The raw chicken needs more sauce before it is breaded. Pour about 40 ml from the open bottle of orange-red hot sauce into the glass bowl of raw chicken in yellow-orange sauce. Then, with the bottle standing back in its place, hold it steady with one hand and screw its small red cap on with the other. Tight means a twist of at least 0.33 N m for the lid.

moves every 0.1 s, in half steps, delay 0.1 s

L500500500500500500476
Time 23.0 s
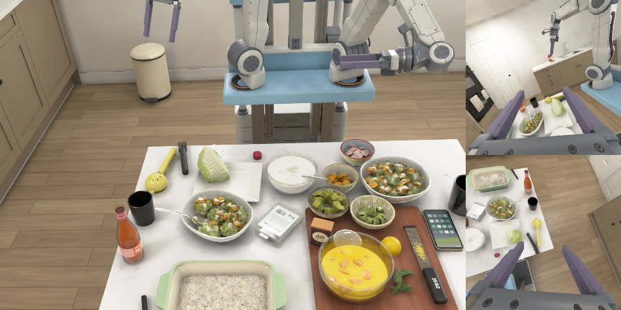C538 R434640581477590464409493541080e515600631 L565645537401507516517526595080e605606588

L494506503500502498500
L484518504501504494500
L465538510500510486500
L446560518499518476500
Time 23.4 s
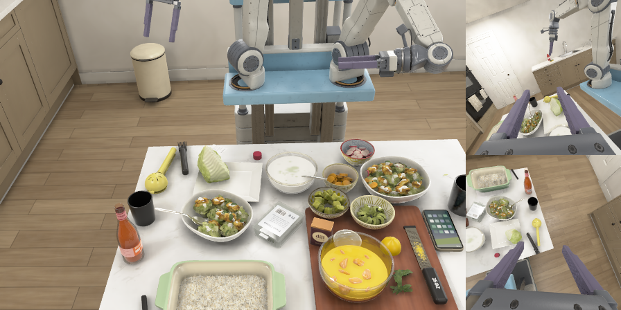C538 R434640581477590464409493541080e515600631 L563646537402509517519526595056e604606588

L433580528498524468500
L429592532498528464500
L432596538496528462500
L436596539492530463500
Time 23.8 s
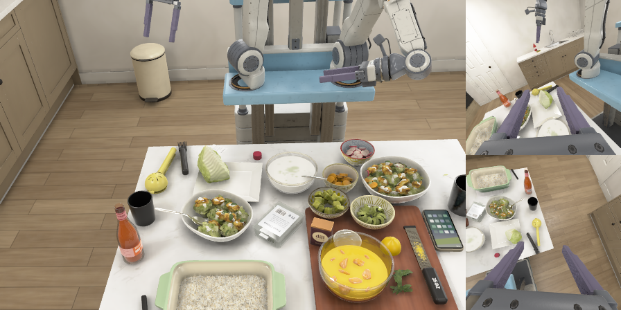C538 R434640581477590464409493541080e515600631 L551662542410528532538521590056e598607585

L444592542488530463500
L450590542486532465500
L459586543486532467500
L462584540484532468500
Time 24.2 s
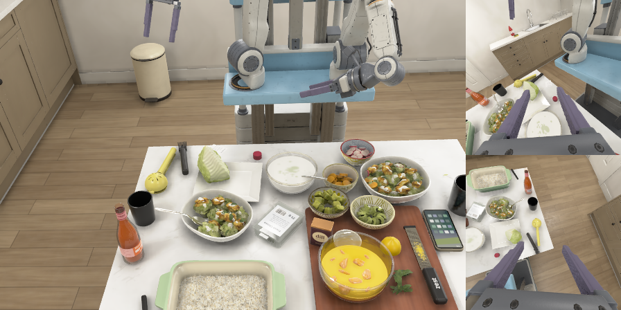C538 R434640582477590464409493541080e515600631 L543675549422546543555518581056e593607584

L468580540481532470500
L472576537479534472500
L476572537477534474500
L478570533477534474500
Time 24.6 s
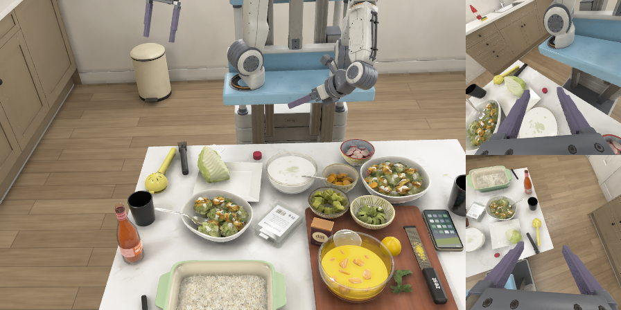C538 R434640582477590464409493541080e515600631 L537689555441563550573514567056e586608583

L479566530477536476500
L483562526475536479500
L485558524474536481500
L484554522474536483500
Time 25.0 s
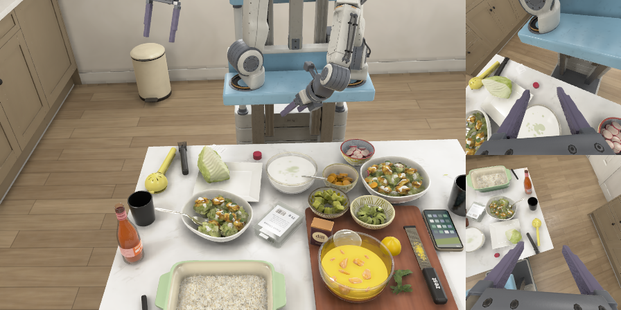C538 R434640581477590464409493541080e515600631 L533701561464578551588511546056e578608584

L484552518474538485500
L482550516474538487500
L481546514473538489500
L479542512473538491500
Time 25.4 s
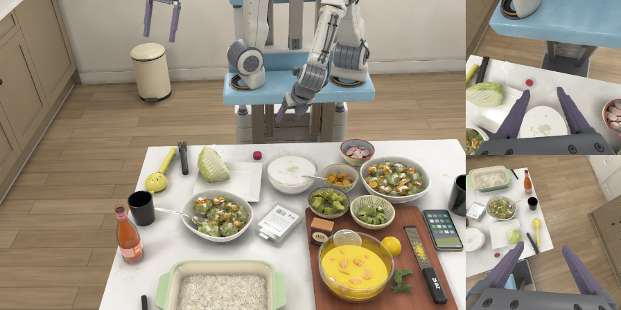C538 R434640581477590464409493541080e515600631 L531710564481588544597509524056e572609586

L477538511473540493500
L475536509473540493500
L473532509473540495500
L471530509473540497500
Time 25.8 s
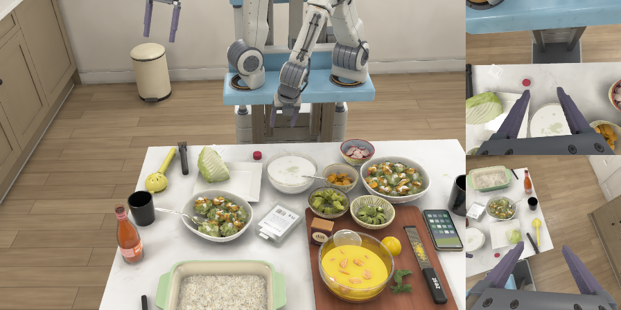C538 R434640581477590464409493541080e515600631 L527716565493594534600507503056e567609588

L467528510474540499500
L465526510474540501500
L461524510474542501500
L459520511476542503500
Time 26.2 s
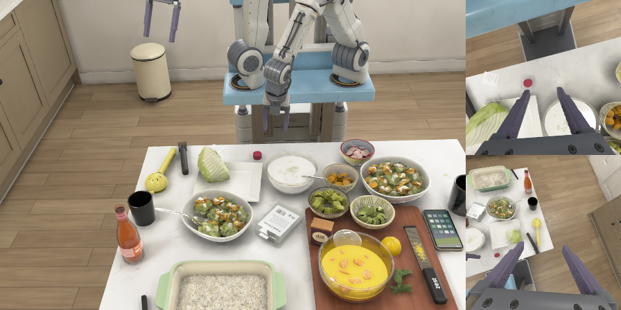C538 R434640581477590464409493541080e515600631 L522720567500598520597505478056e562610592

L455520513476542503500
L454518517478542504500
L454528519480538504500
L456542517485530506500
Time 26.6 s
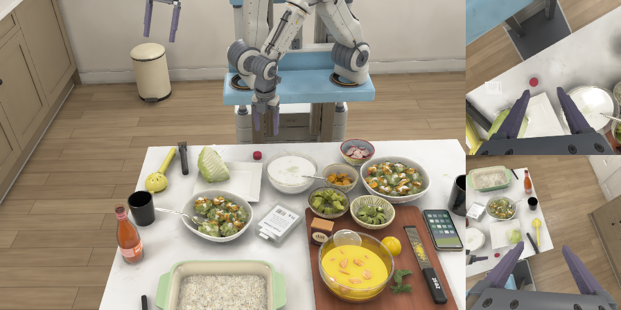C538 R434640581477590464409493541080e515600631 L514724569502600506589501454056e557610596

L461560514488520503500
L469576512
L477576509
L485562506500502502500
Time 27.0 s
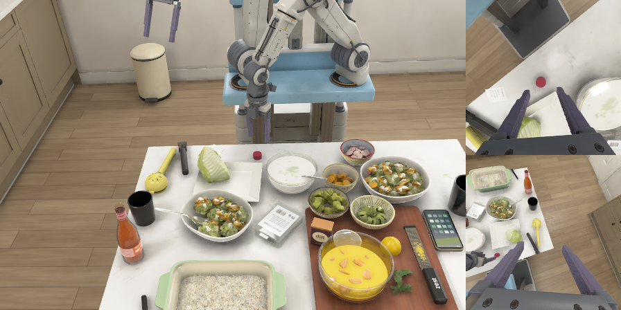C538 R434640582477590464409493541080e515600631 L508734572501600500583499445056e550614597

L490540503
hold
hold
hold
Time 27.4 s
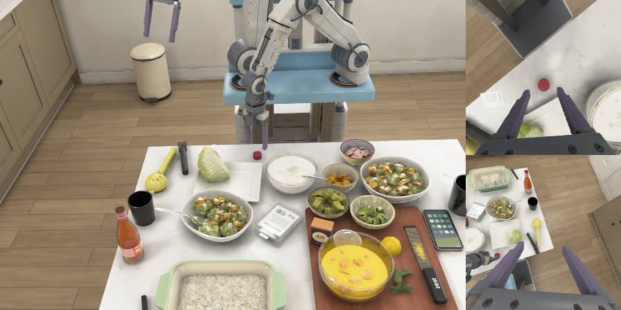C538 R434640581477590464409493541080e515600631 L506741572500600500583500444056e545619594

L500502500
L500510502
L500522502
L502538502
L502552502
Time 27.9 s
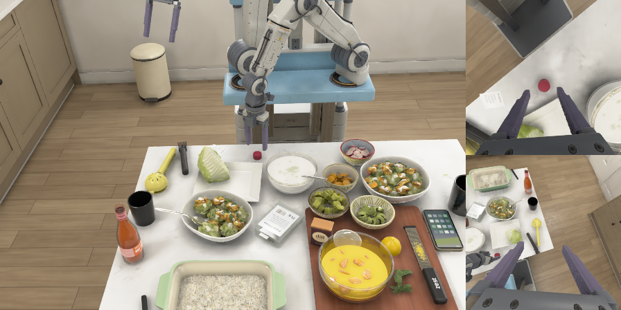C538 R434640581477590464409493541080e515600631 L506742572500600500583500444056e544619594

L502554502
L502548500
L500534500
L500520500
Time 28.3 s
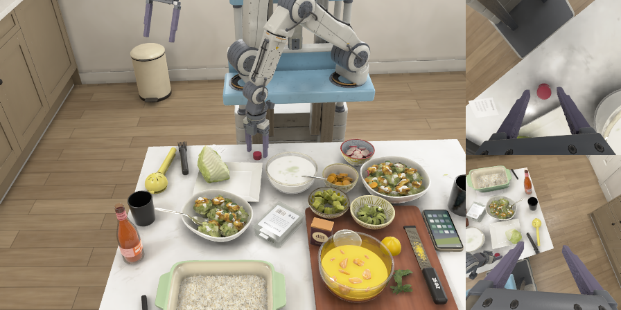C538 R434640581477590464409493541080e515600631 L506751573500600500583500444056e540624591

hold
hold
hold
L500500500500500500470
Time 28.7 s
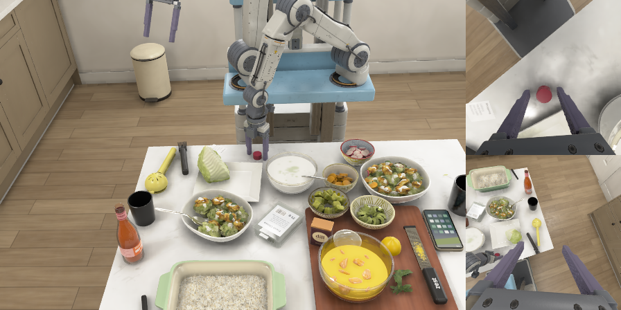C538 R434640581477590464409493541080e515600631 L506753573500600500583500444056e538626591

hold
hold
hold
R497500492498500500500
R490498481496498502500 L500500500500500500495
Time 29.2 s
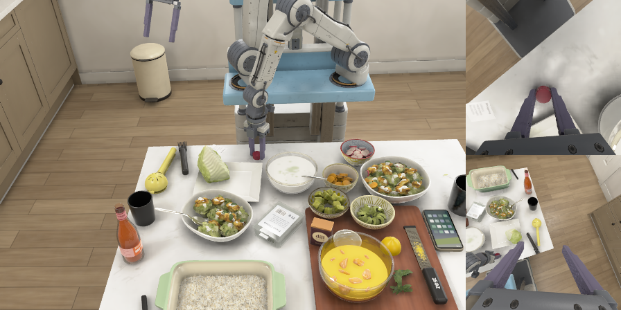C538 R434640581477590464409493541080e515600631 L506753572500600500583500444030e538626591

R479498456490496503500
R463496426483494506500
R450496397475492507500 L500498500
R444496379471492509500 L500496500
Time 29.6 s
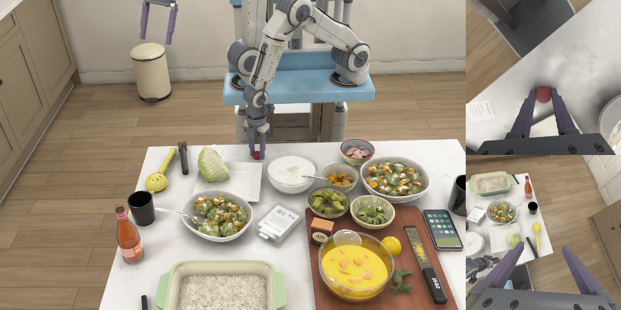C538 R430640573476587457408494540080e509599629 L506753572500600500583500444030e538626591

R443496370469492510500 L502482500
R447496365469494510500 L506460499
R448498361469496508500 L512432499
R452500360468498506500 L520404500
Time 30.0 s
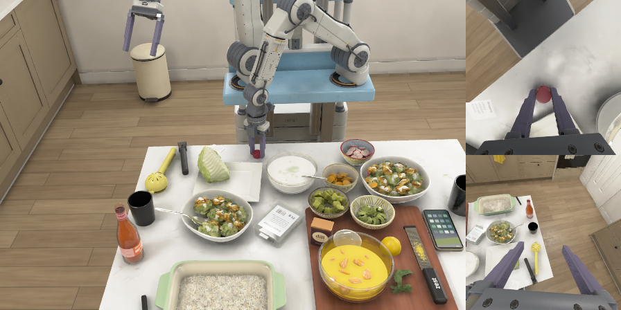C538 R421640554474579444407496537080e501598626 L507751572500600500583500444030e540624591

R456504360468502506500 L529390493500496500500
R460508362468504504500 L538390480498490500500
R464512361468506504500 L548406458496480504500
R466518361470508501500 L559424437493470507500
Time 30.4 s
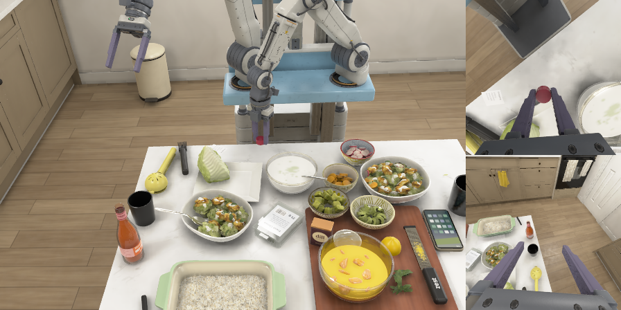C538 R413641528472566430407500538080e488600616 L512732570499600499585501447030e555611597

R469524363470510501500 L570440422491462511500
R473530364472512501500 L579452415489458511500
R477540368474516501500 L585456416489456511500
R482550371476518499500 L590458420487454511500
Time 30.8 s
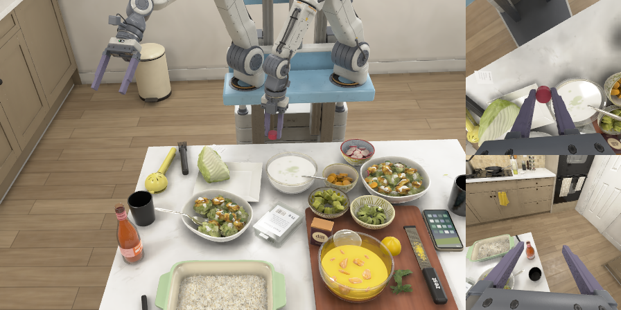C538 R408644508468555423409506542080e481602608 L522723559494600495593504463030e564607597

R486562377480522498500 L594460425487454511500
R489572384482524498500 L599460431485454512500
R498582392486526498500 L604460438485454510500
R503592401488528497500 L607460446485454510500
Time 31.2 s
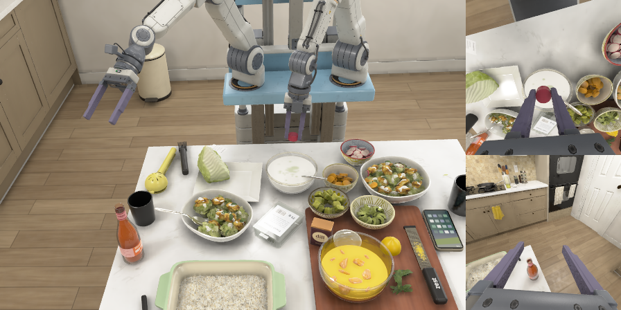C538 R405656485458545421416513552080e474610590 L539715545489598484599510491030e578602601

R510602412492528497500 L609462452485454508500
R518610424496530496500 L612462459485456508500
R523616439500532498500 L615464467485454508500
R531622452504532500500 L616464473485454508500
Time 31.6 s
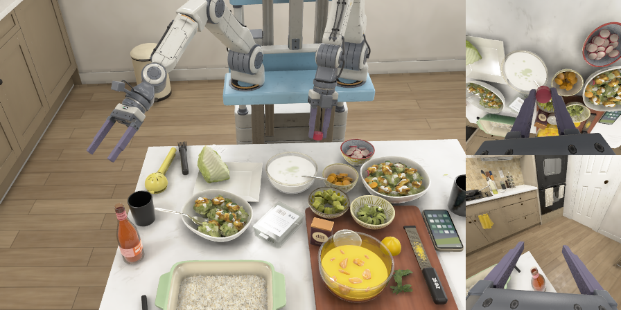C538 R407671472448542426424517563080e473618579 L555709538489596474598515514030e585600605

R537626468506532499500 L615466481485454506500
R542628479508532501500 L611466488485456506500
R545630493512532503500 L598470493486464504500
R551628504515530504500 L576478498490472503500
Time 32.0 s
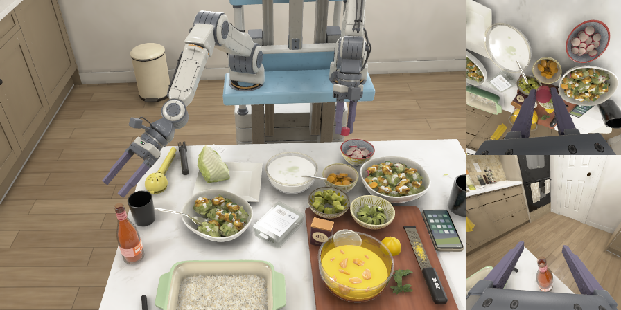C538 R412692465435545438437515577080e477629565 L574703534493593463590522537030e591599614

R552624516517530504500 L548486499494482501500
R555618526517528504500 L524494499
R550602529517524504500
R539576526513518505500 L502500500
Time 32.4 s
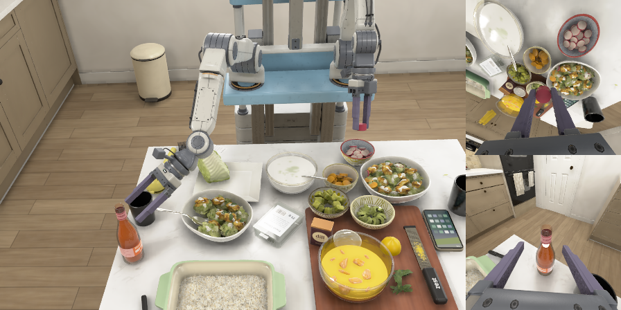C538 R421713466425548455452507587080e483641554 L585700534496591458584525547030e592598619

R524548517508512503500
R513522509
R504508504
hold
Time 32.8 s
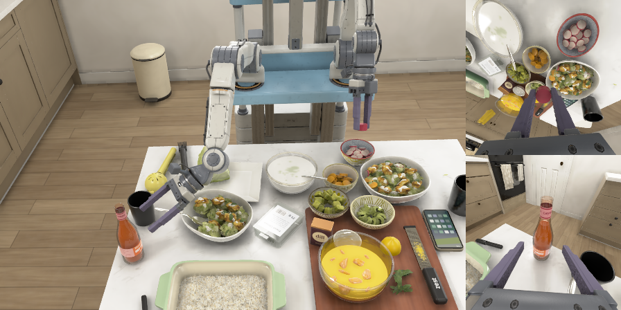C538 R426723470420549464459500591080e487648550 L585700534497591458584525548030e592598619

hold
R492506497
R481514492
R462528482
R447540476
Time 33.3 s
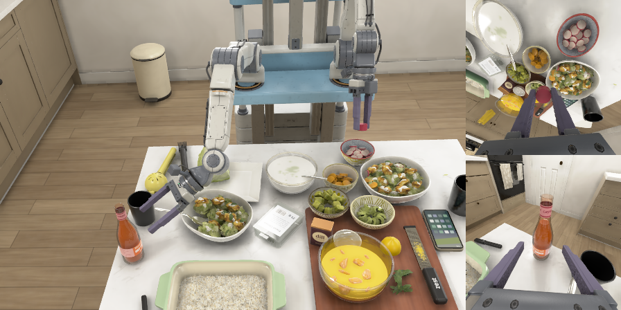C538 R425724470420549464459500591080e486649550 L585700534497591458584525548030e592598619

R436548471
R436550471
R443542474500500502500
R453534479
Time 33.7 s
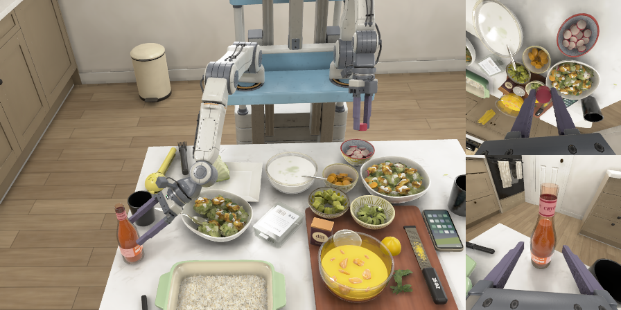C538 R416731465420549465460500592080e481660547 L585700534497591458584525548030e592598619

R466524486
R479516490
hold
hold
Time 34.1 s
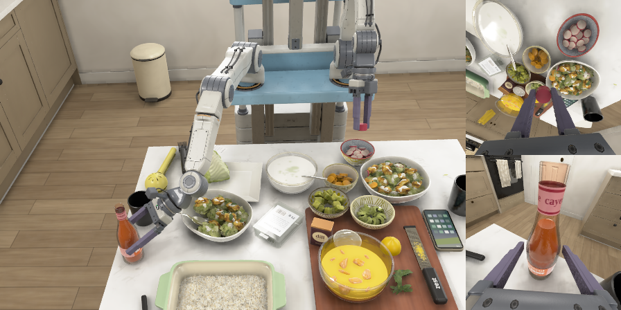C538 R409736462420548465460500592080e477669546 L585700534497591458584525548030e592598619

hold
R500500500500500500460
R500500500500500500460
R500500500500500500460
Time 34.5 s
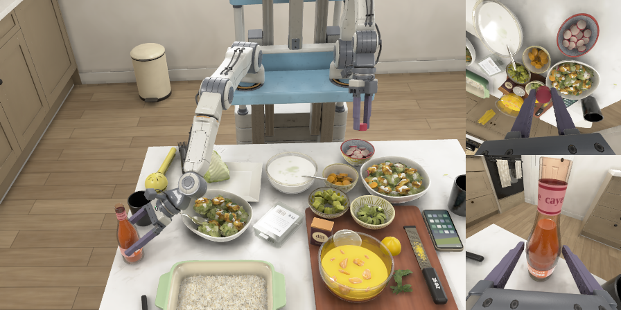C538 R408737462420548465460500591066e477670546 L585700534497591458584525548030e592598619

R498500500500500500490
R498500500500500500490
R498500500500500500490
hold
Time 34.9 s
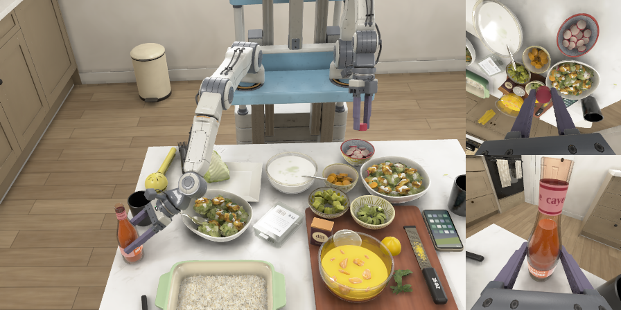C538 R409737462420548465460500591062e477670546 L585700534497591458584525548030e592598619

hold
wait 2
R500496500
R500488500
R500474500
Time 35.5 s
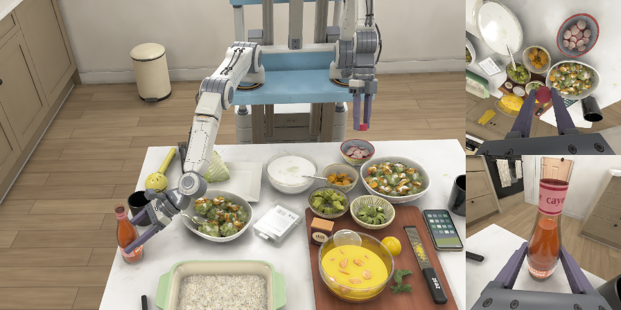C538 R408737462420548465459500591062e477670546 L585700533497591458584525548030e592598619

R500446500
R500418498
R500394500
R502386500
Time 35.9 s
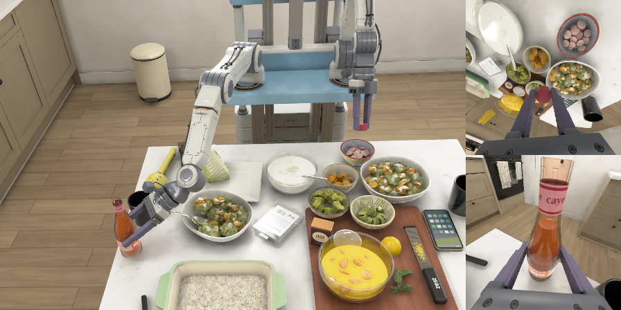C538 R408728462420548465460500591062e477665547 L585700533497591458584525548030e592598619

R502402500
R502428500
R500460500
hold
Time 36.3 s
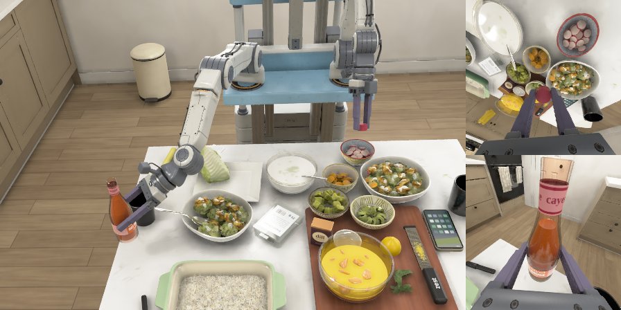C538 R408713462420548465460500591062e478655549 L585700533497591458584525548030e592598619

R500492500
hold
hold
hold
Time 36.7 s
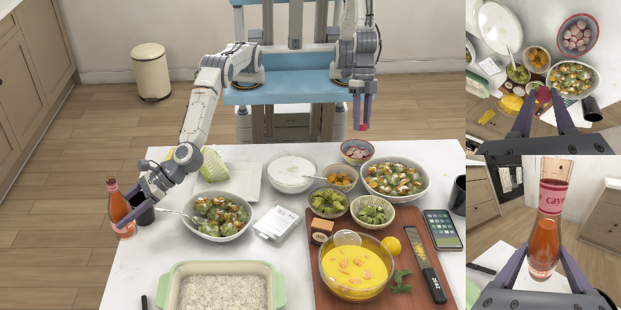C538 R408712462420548465460500591062e478654550 L585700533497591458584525548030e592598619

R516496496500494500500
R535496490500488500500
R570494480500478500500
R599496471500470500500
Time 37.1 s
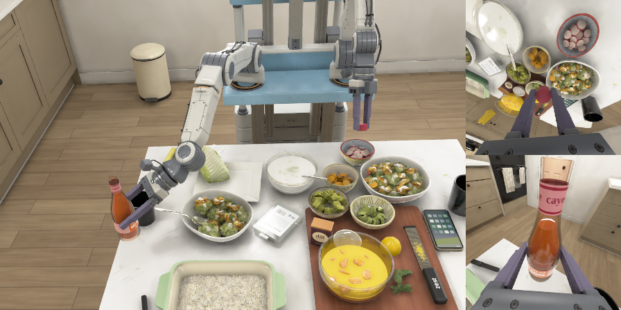C538 R412712461421548462456500590062e479652550 L585700533497591458584525548030e592598619

R623496464500462498500
R634496461500458498500
R640498460500456498500
R642498460500456500500
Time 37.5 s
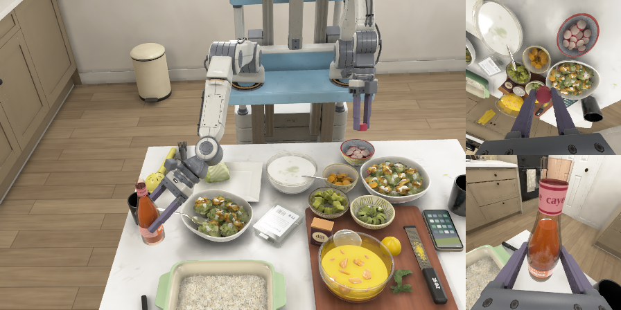C538 R432711455432549445438500578062e485645552 L585700533497591458584525548030e592598619

R642498460500456500500
R642496460500456502500
R643496462500456504500
R641496462501456506500
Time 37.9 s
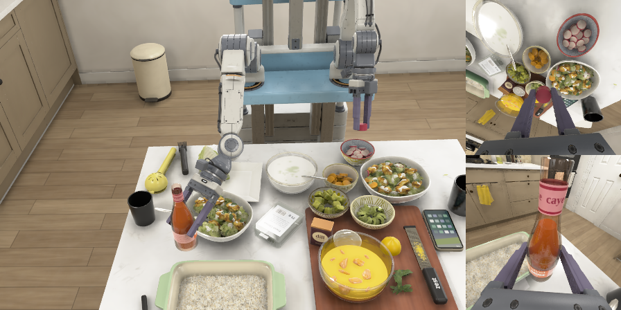C538 R456711448448549430420499560062e493640553 L585700533497591458584525548030e592598619

R639496464501456512500
R635496465502458518500
R631496467502458522500
R625496468503460526500
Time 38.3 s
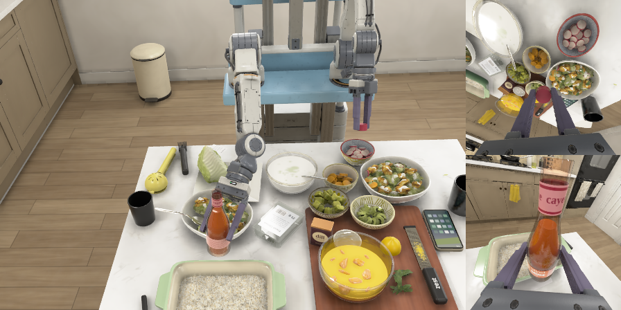C538 R479711442463546419408492538062e500639553 L585700533497591458584525548030e592598619

R619494469503462528500
R615496471506464532500
R612496471508466531500
R608496474508466533500
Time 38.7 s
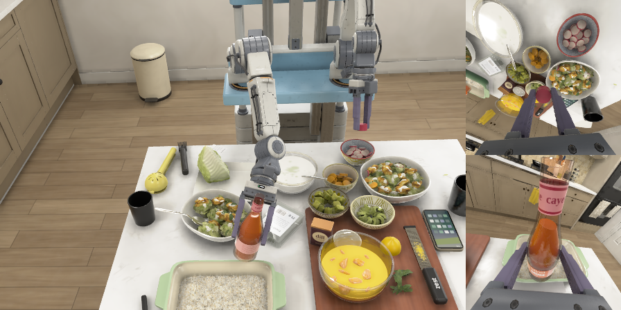C538 R499711436474543414404476516062e507642552 L585700533497591458584525548030e592598619

R606496474510468533500
R602498476510470535500
R596496477512472535500
R588498480512474537500
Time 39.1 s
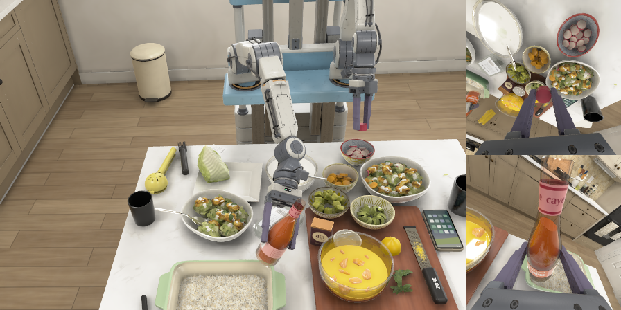C538 R518711431482545412411455495062e516648551 L585700533497591458584525548030e592598619

R570498482510478537500
R551502488506484540500
R527506493502492540500
R510508497500496540500
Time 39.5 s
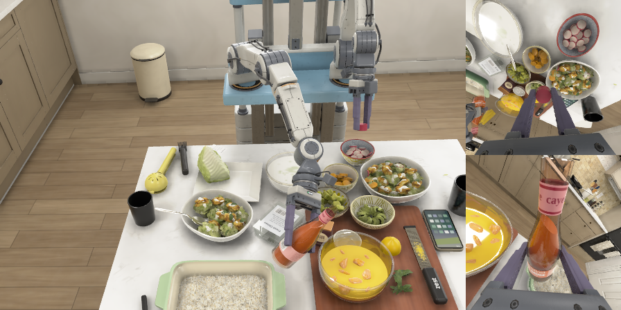C538 R528712429481545413424437484062e521655550 L585700533497591458584525548030e592598619

R500510500498498540500
R496514500498500540500
R496514500498500540500
R498514500498500538500
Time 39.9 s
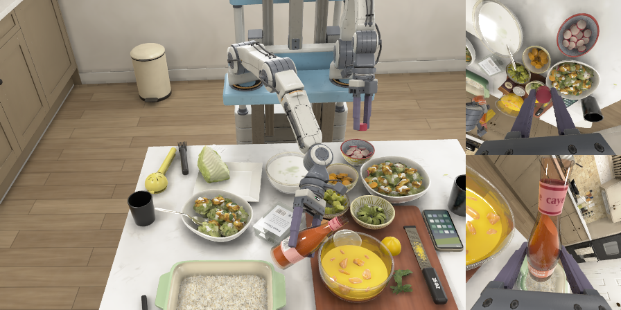C538 R528714429473540412439423484062e524659549 L585700533497591458584525548030e592598619

R496510500498500534500
R498508500497500530500
R498504500499500528500
R498500500499500526500
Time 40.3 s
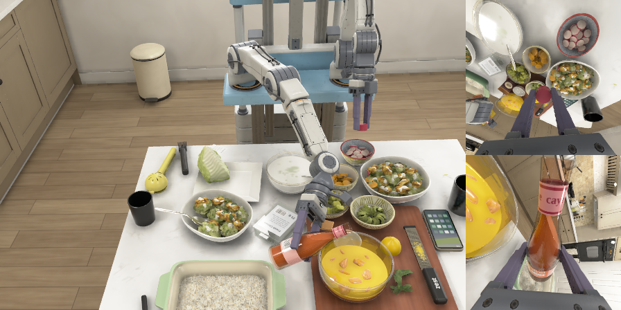C538 R528717429465532412457411485062e527667548 L585700533497591458584525548030e592598619

R498498500498500520500
R498498502500500514500
hold
hold
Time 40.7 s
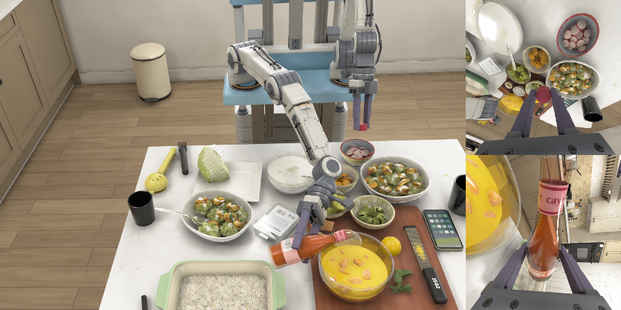C538 R527717429462528412466407485062e528669548 L585700533497591458584525548030e592598619

R500496500
hold
hold
hold
